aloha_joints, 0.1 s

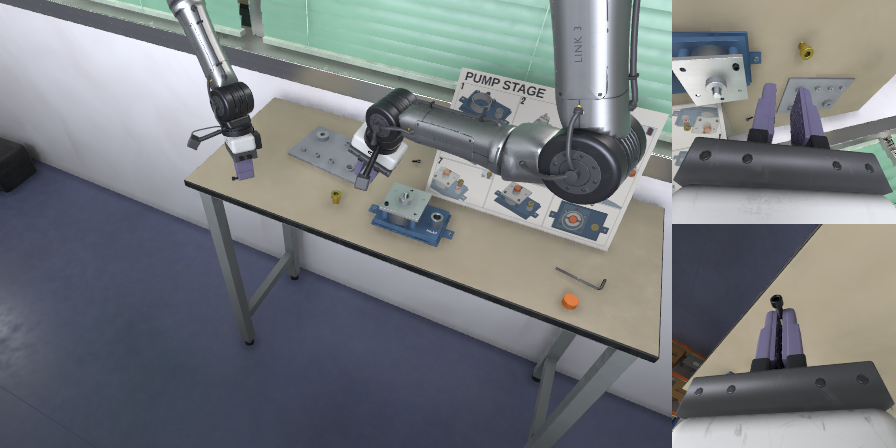R joints 1 49 -82 91 -2 -28 -68, 121 -273 63, 15 21 -97, -39 -88 -26, 3. L joints 1 29 -93 109 4 -61 -79, 22 16 168, -7 -33 -94, 19 -93 31, 19. Torso joints 762. Base. Camera 624 460 798, -51 -45 -73, -66 75 0
[0.025, 0.504, -1.619, 1.906, 0.070, -1.062, -1.374, 0.20, 0.012, 0.862, -1.434, 1.580, -0.036, -0.496, -1.193, 0.03, 0.762, 0.000, 0.000, 0.000]

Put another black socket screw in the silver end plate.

[-0.060, 0.482, -1.467, 1.921, 0.088, -1.102, -1.136, 0.20, -0.028, 0.854, -1.421, 1.637, -0.316, -0.412, -1.294, 0.00, 0.762, 0.000, 0.000, 0.000]
